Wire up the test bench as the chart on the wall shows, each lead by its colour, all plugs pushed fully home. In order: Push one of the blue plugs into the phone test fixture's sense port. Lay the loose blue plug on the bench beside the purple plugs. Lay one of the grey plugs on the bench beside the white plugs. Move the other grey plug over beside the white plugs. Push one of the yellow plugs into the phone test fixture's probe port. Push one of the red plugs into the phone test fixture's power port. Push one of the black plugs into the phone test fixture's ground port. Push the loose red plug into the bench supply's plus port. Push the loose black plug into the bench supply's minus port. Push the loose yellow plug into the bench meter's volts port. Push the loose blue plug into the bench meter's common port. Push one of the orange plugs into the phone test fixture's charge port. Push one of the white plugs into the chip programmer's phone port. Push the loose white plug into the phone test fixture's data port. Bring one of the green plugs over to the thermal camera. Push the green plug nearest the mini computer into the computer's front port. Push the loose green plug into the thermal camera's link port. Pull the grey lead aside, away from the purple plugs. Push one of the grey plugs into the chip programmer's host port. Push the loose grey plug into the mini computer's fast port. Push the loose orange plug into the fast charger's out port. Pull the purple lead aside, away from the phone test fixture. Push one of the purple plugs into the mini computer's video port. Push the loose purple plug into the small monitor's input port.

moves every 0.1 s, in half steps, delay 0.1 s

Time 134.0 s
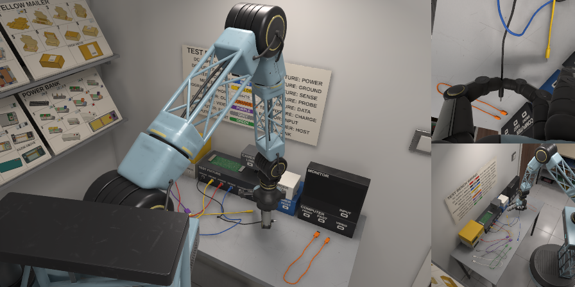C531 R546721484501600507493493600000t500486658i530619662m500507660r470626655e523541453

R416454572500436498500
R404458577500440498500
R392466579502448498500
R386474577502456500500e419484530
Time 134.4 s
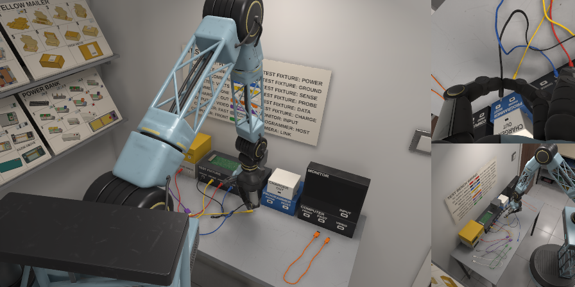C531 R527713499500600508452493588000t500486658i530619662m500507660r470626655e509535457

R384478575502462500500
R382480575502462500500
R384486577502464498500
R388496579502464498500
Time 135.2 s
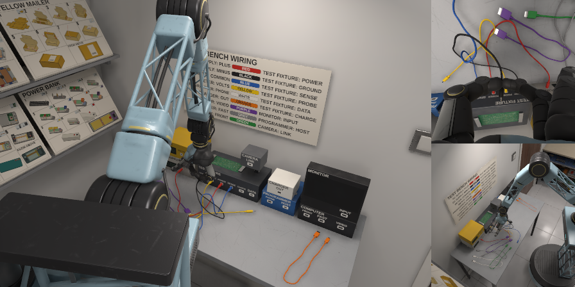C531 R482713532497599510417492556000t500486658i530619662m500507660r470626655e479541473

R408546588504478500500
R416550584504480498500
R438556570504486498500e453566543
R461562555504490500500e473568539
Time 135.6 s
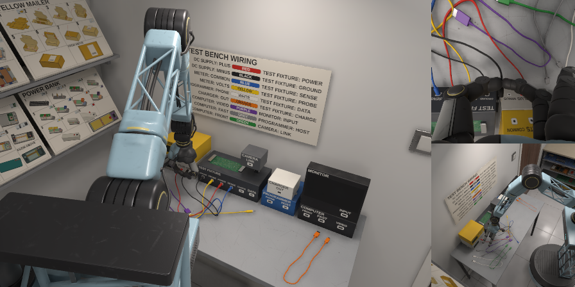C531 R463725550496599510410492543000t500486658i530619662m500507660r470626655e467554483

R489562536
R505556522
R510546514
R508536510
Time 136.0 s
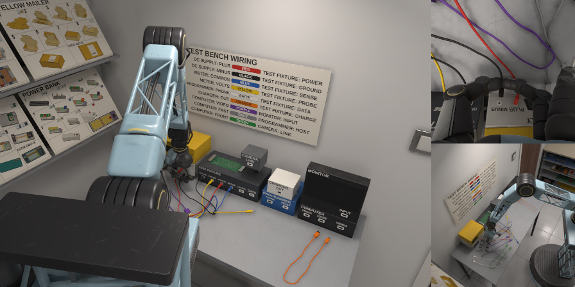C531 R463735554495599511409491542000t500486658i530619662m500507660r470626655e467566488

R506522504
hold
hold
hold
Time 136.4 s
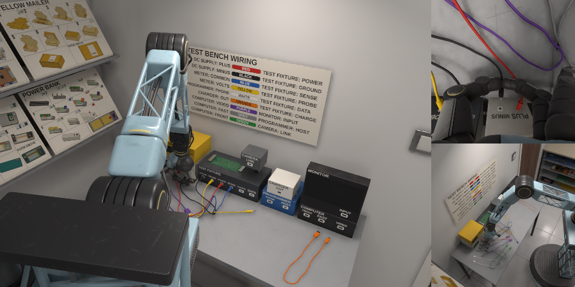C531 R464738555495599512409491542000t500486658i530619662m500507660r470626655e468568489

R500500500
hold
hold
hold
R504498508i500502498
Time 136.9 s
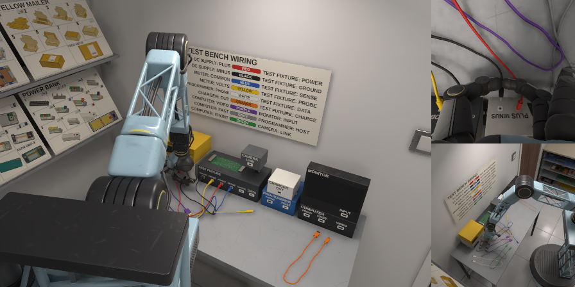C531 R464738555495599512409491542000t500486658i530619662m500507660r470626655e468568489

R510496518
R513494524i500502498
R513496522i500502498
R510500516i500502498
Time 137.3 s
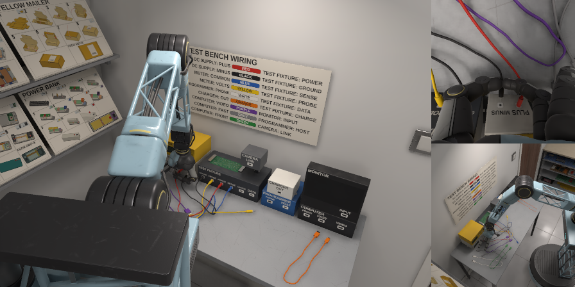C531 R466737559495599511409491542000t500486658i530616664m500507660r470626655e469570490

R504502510i500502498
R502504506
R502502506
R504502506
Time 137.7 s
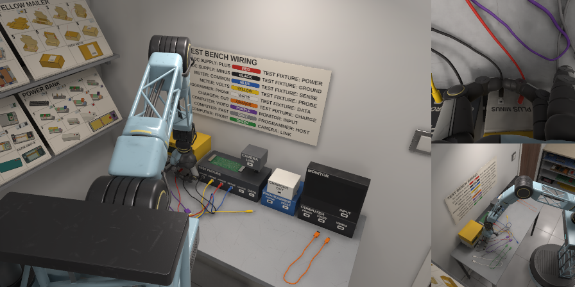C531 R467738560495599511409491542000t500486658i530613667m500507660r470626655e470571490

R504500506
R504500506
R504498508
R502494508502500498500
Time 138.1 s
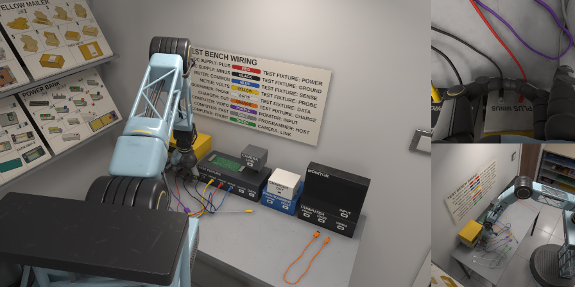C531 R467738561495599511409491542000t500486658i530613667m500507660r470626655e470572490

R500488506506500496500
R500486506508500496500
R500486506508500498500i500502498
R500486506508500496500m500493496
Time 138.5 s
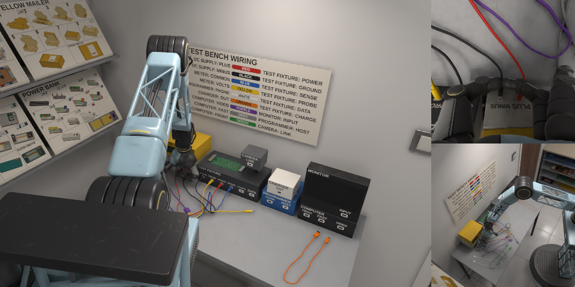C531 R467737562497599515409491541000t500486658i530612667m500507660r470626655e468570490

R502488506508500496500i500502498
R500492506506500496500t500504498i500502498
R502496506504500498500i500502498
Ri500502498
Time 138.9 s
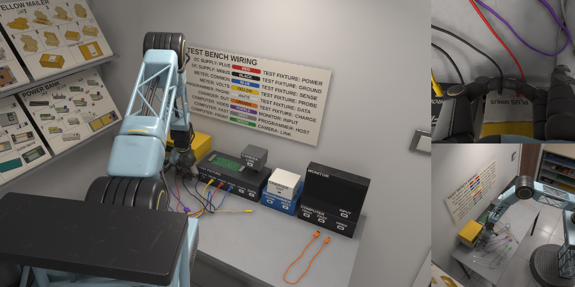C531 R467735562499598519409491541000t500485659i530607671m500507660r470626655e466568489

hold
hold
hold
hold
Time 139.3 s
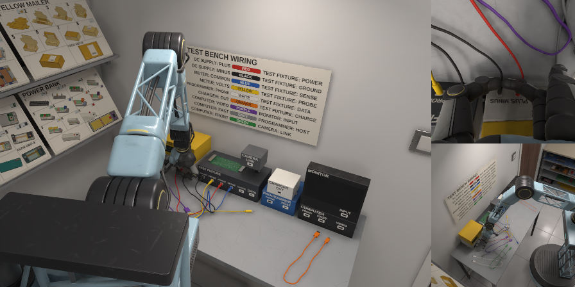C531 R467735562499598519409491541000t500485659i530605672m500507660r470626655e466568489

hold
hold
R504498504i500505497
R506498508
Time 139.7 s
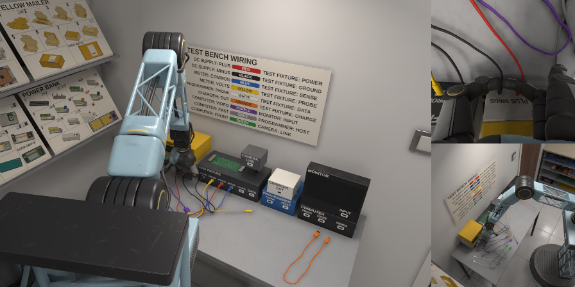C531 R467735562499598519409491541000t500485659i530605672m500507660r470626655e466568489

R508498512
R508496514i500505497
R510494516i500505497
R510494518
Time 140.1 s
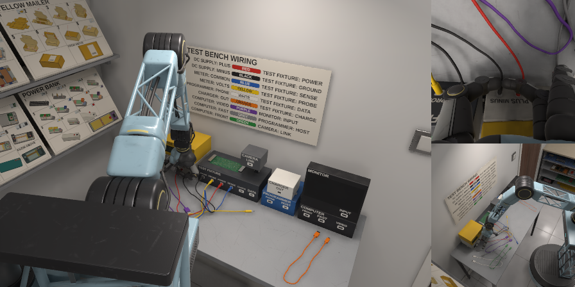C531 R467735563499598519409491541000t500485659i530611669m500507660r470626655e466568489

R510492516
hold
hold
R502496504
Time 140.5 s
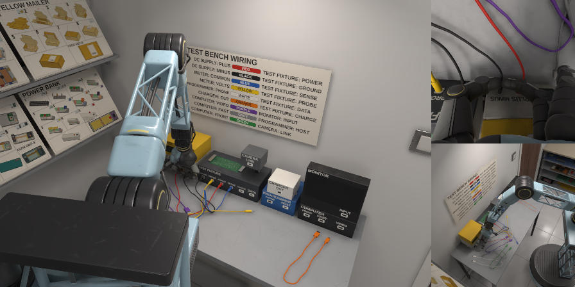C531 R468735564499598519409491541000t500485659i530613666m500507660r470626655e467569489

R498500498
hold
hold
Ri500509493
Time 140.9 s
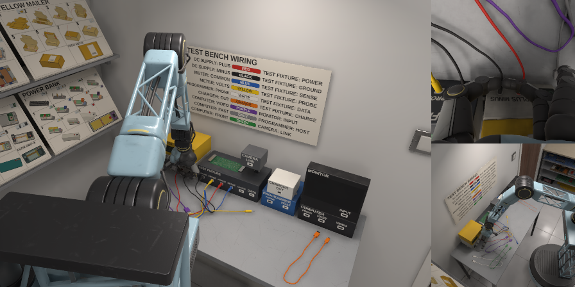C531 R468735564499598519409491541000t500485659i530613666m500507660r470626655e466568489

hold
Rt500504498
Ri500504496
Ri500504496
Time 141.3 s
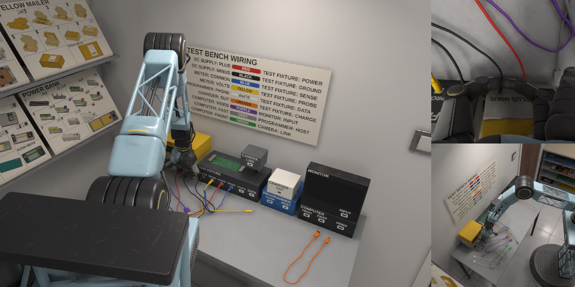C531 R468735564499598519409491541000t500485659i530621660m500507660r470626655e466568489

Ri500504496
hold
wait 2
Rt500501499m500506500r500498502
R498500498t500497498m500511499
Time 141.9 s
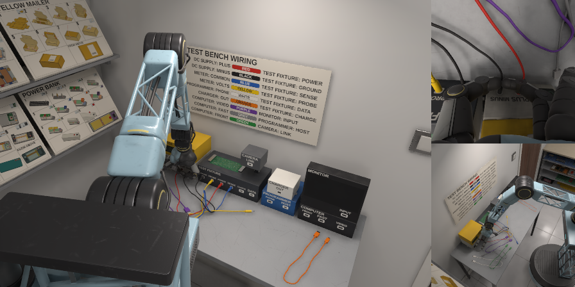C531 R468735564499598519409491541000t500485659i530622659m500507660r470626655e466568489

Rt500492499m500517499
Rt500488500m500513500
Rt500492500m500506501
Rt500497500
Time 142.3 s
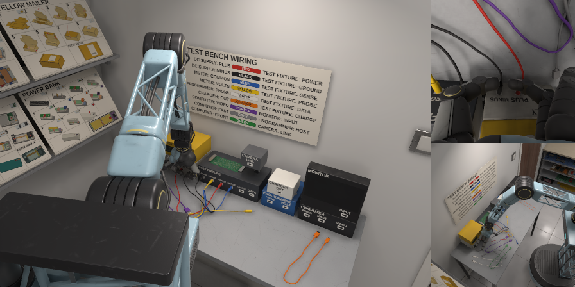C531 R467735564499598520409491541021t500477658i530622659m500522659r470624657e466568489

hold
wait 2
R500498498
hold
R498498496
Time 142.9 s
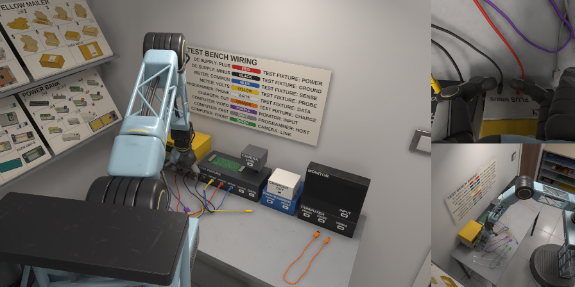C531 R467735563499598520409491541023t500476658i530622659m500522660r470624657e466568489

R498496496
R498492496
R498474496
R500448496
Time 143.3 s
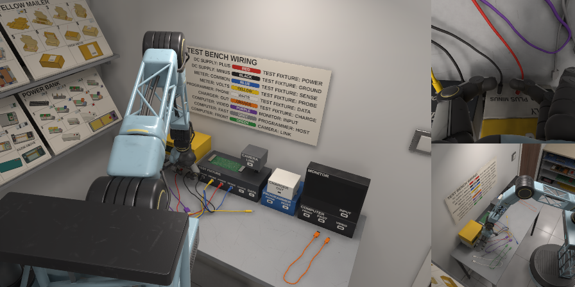C531 R467733563499598520409491541023t500476658i530622659m500522660r470624657e466566488

R516432484498492502500
R545434459496476502500
R553454453496474504500
R535476471
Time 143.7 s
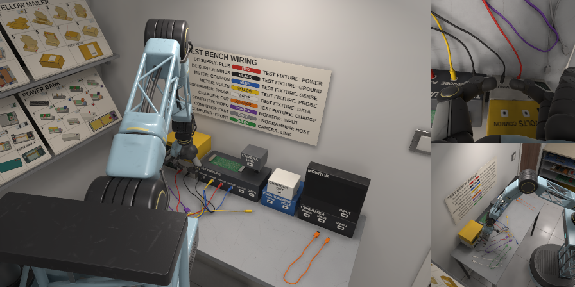C531 R472721558497598518406491532023t500476658i530622659m500522660r470624657e476554482

R506494492498496502500
hold
R500500500
R520500485498492500500t500497500m500503500e516498494
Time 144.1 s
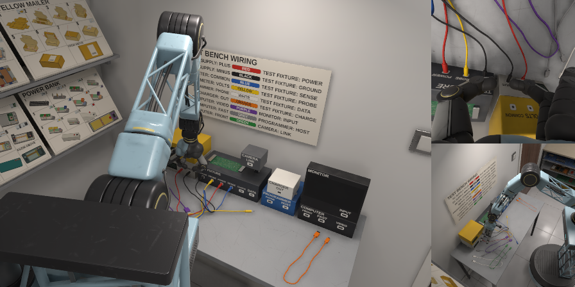C531 R474720556495598517405490528023t500476658i530622659m500522660r470624657e479553481

R547502459496476502500t500493500m500506500e560494484
R570502438494464504500t500490501m500509500e601492471
R584500424494458506500t500489501m500511501e621492461
R586500422494454506500t500488506m500512506e623496453
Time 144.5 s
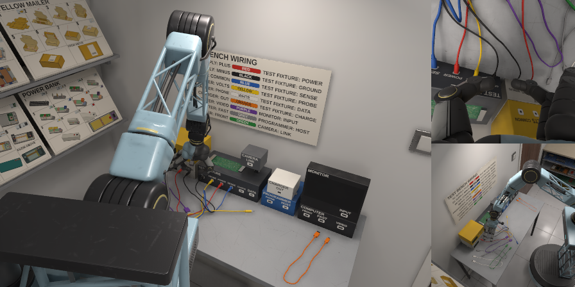C531 R484720547491599513401489511036t500470658i530622659m500529660r470624657e495552476

R588500420492452504500t500488511m500512511e619500449
R592500416490452504500t500489515m500510514e611504447
R596500415490450504500t500492511m500505509
R594500414490450502500m500503506
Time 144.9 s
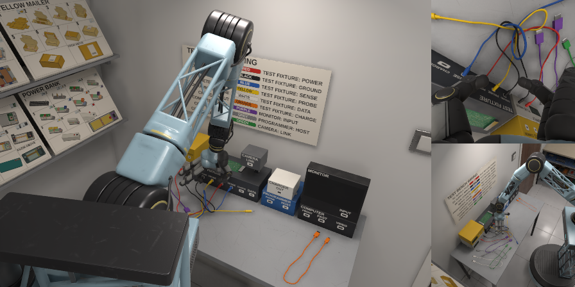C531 R502720530485599504404486477065t500456670i530622659m500544673r470624657e518552465

R594500414490450500500
R592502414490450500500t500499501
R584510432490458500500t500501499
R571522458492466500500
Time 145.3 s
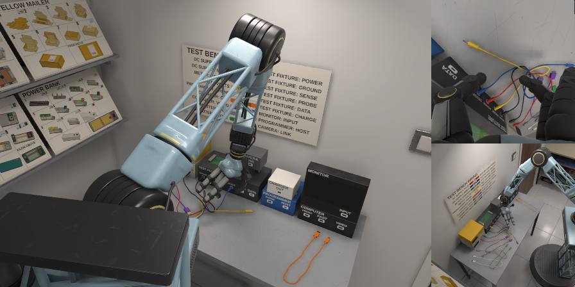C531 R522720513485599493418484445071t500452675i530622659m500545677r470624657e532553456

R546528489494480500500t500501499
R526528509
R510516512
hold
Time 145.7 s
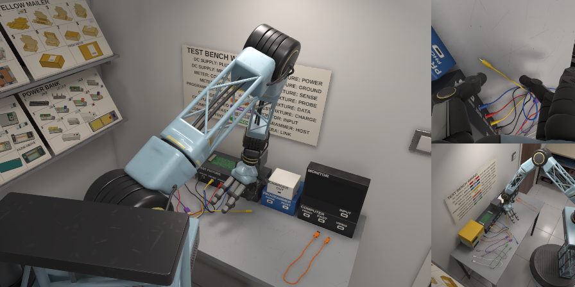C531 R531725511486598488425482436069t500453674i530622659m500545677r470624657e537560456

Rt500499500
hold
hold
hold
hold
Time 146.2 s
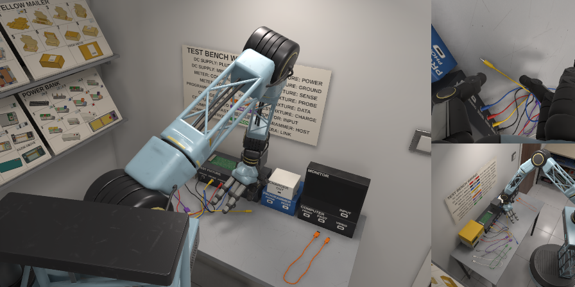C531 R530725511486598489425482437070t500452674i530622659m500545677r470624657e536559456

R500524500
R500546500
R500554500
R502542502
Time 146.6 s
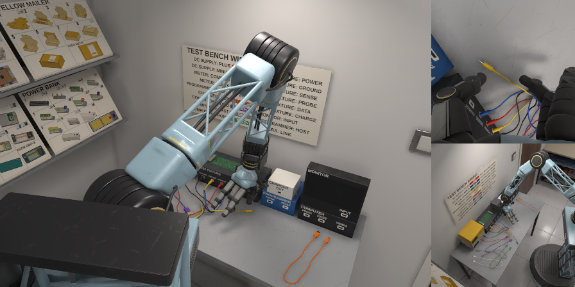C531 R531733512486598488425482437070t500452674i530622659m500545677r470624657e537565459

R500530498
R500520500
R500514500
R498514498
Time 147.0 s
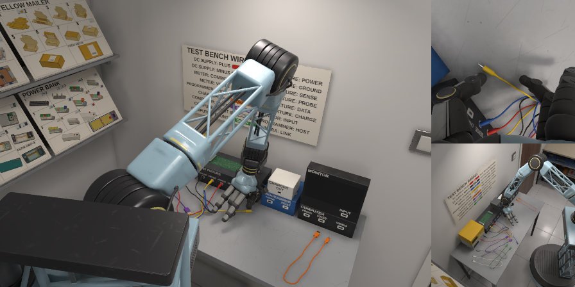C531 R531736512487599489424483437069t500454674i530622659m500545677r470624657e537568460

R498514498t500498501
hold
Rt500496502
hold
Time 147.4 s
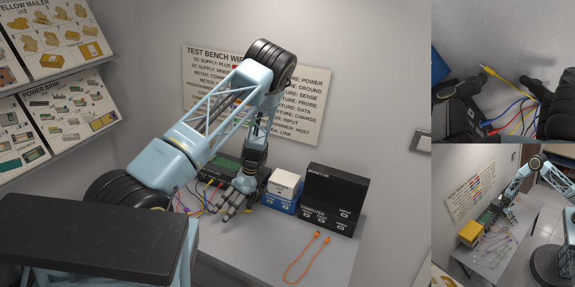C531 R531737512488599490424485437067t500455674i530622659m500545677r470624657e537568461

Rt500495502
Rt500494502
hold
Rt500494502
Rt500493502
hold
R496514496t500492502
R496512486e504508500
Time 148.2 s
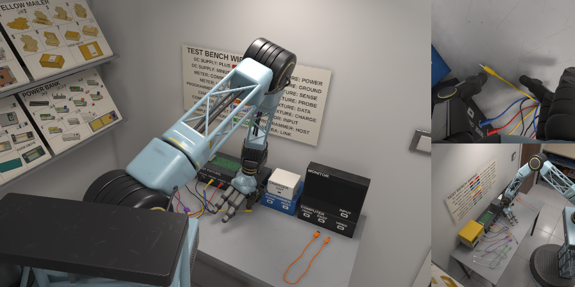C531 R531736511488599491424485436069t500453675i530622659m500545677r470624657e536567461

R497510474e506502496
R499508458t500493501e512498488
R501506446t500496501e516494482
R497504444t500499500e517492480
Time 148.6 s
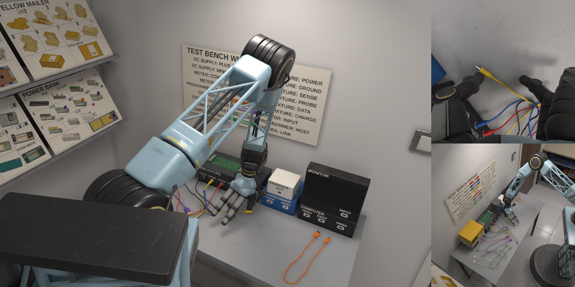C531 R530736505488599491425485436076t500446676i530622659m500545677r470624657e536564459

R491502446t500502500e515488480
R487502448t500504500e510490484
R483502450t500506500e506490488
R479502451t500506500
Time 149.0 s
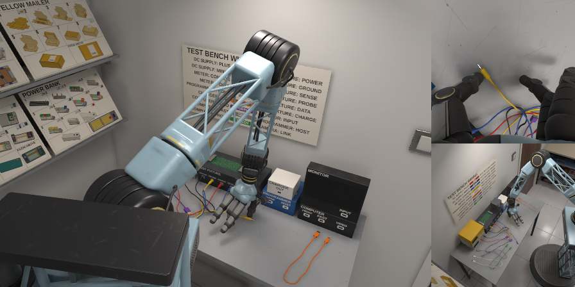C531 R528736495487599490425484436075t500447676i530622659m500545677r470624657e537561456

R477498453t500506499
R481476457t500505499
R487448468
R492428482t500501500
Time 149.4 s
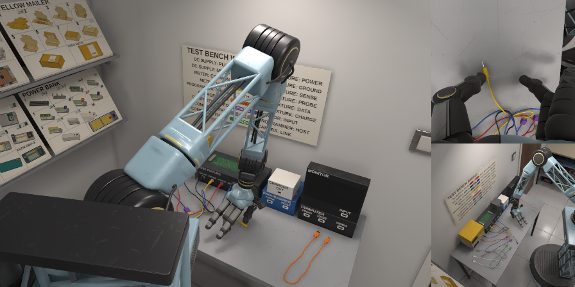C531 R525731487487599489425483437070t500453675i530622659m500545677r470624657e536554453

R496428494
R498454500t500499500
R500482500
hold
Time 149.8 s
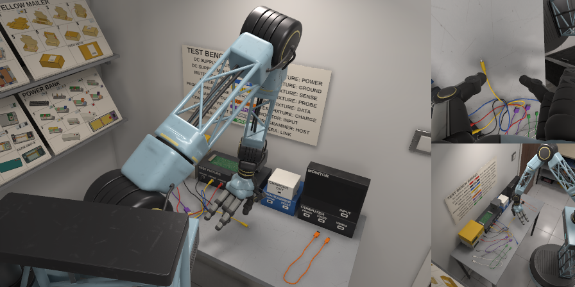C531 R524721486487598489425483437070t500452675i530622659m500545677r470624657e534546448

R500502500500500500500
hold
hold
hold
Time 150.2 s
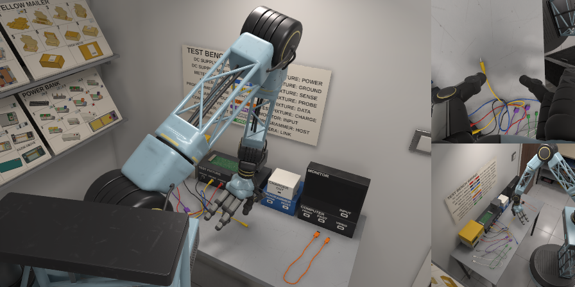C531 R524721486487598489425483437070t500452675i530622659m500545677r470624657e534546448

hold
hold
R502494502500516500500t500501498i500502498m500499498
R502490502500536500500t500505493m500495493
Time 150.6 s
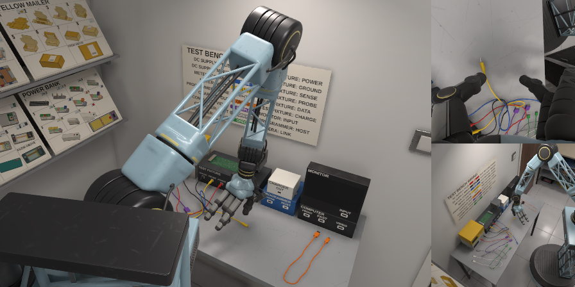C531 R524721486486598489422483439070t500452674i530622659m500545677r470624657e534546448

R504490502502554498500t500508488m500492488
R502496504502566498500t500510485i500503497m500491485
R502500506502572498500t500510489m500491490
R504500504500574498500t500507493m500491495
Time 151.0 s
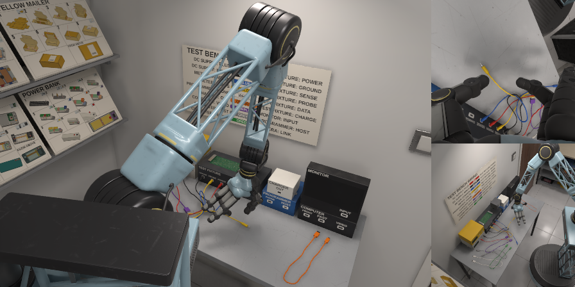C531 R525720487485599498402484485045t500465659i530621660m500533661r470624657e533543447

R504500504500574498500t500505497m500490498
R502498504500574498500m500494499
R502500504502574498500t500503501m500495500
R504500504500574498500t500505502m500496500
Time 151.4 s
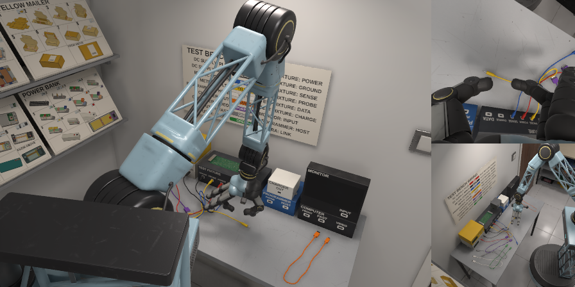C531 R525720488486599504406486531034t500469657i530621661m500525660r470624657e529541448

R502500504500572498500t500506501m500496500
R502498506500572498500
R500498506500572498500t500504500
R502500504498574498500t500499500
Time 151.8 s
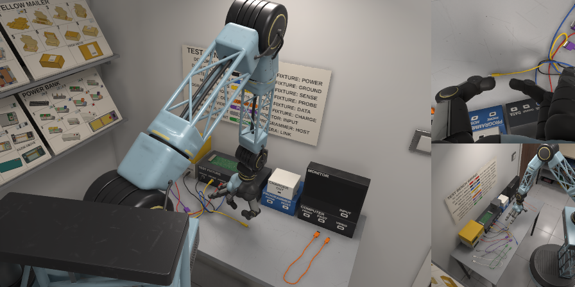C531 R526720489491599510435487575024t500474658i530621661m500522660r470624657e524539451

R502500506498574498500t500501499i500502498m500495498r500498502
R502500506498572498500t500501500i500504496m500500501r500501500
R500498506498572500500t500501500i500504496m500499500
R500498506498572500500t500502500i500503497m500502501
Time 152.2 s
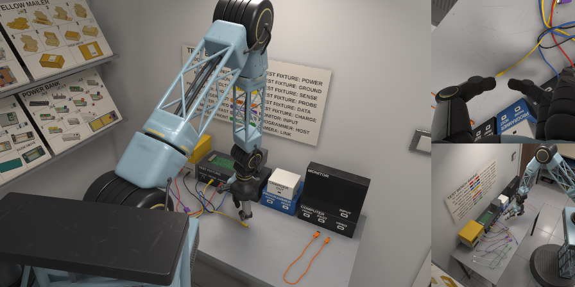C531 R526720491498599511482489598022t500475658i530620661m500520660r470625657e517539456

R502500506498574500500i500503497
R502500506498574500500i500503497
R502500506498572500500t500501500i500503497m500501500e435504540
R502502510498570500500i500503497
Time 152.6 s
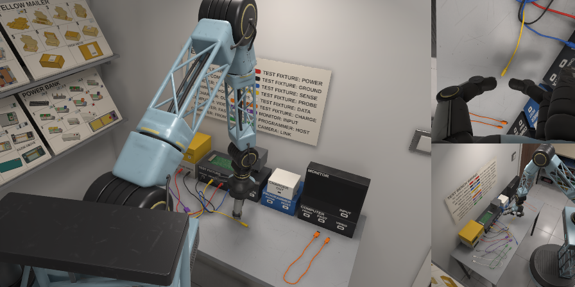C531 R527720492503600509534491594022t500476658i530618663m500521660r470624658e506539462

R506516518498560500500i500503497
R511532524498546500500
R513538522498524500500i500505496
R512530518500508500500
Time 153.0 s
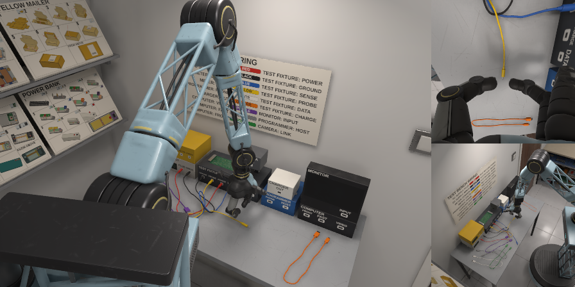C531 R529725496505600506564493577022t500476658i530616664m500521660r470624658e497545471

R506516510
Ri500505496
Ri500504496
hold
